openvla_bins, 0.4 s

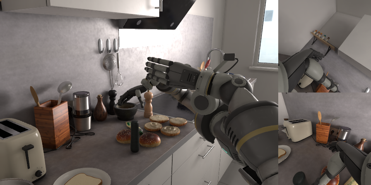R -42 62 1094, -22 93 -29, -92 -10 37, 81, tips 12 -21 97, 18 100 98, 3 101 99, -11 101 96, -23 95 80. L 72 -77 650, -42 -27 87, 87 17 47, 81, tips 13 10 103, 18 -89 104, 3 -90 105, -11 -90 102, -24 -88 86. Camera 1443, 0 -97 -25

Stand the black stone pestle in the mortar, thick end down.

151 147 105 130 106 122 255 128 128 128 128 128 128 128 128 128 128 128 128 128 128 128 128 128 128 128 128 128 255 128 128 128 128 128 128 128 128 128 128 128 128 128 128 128
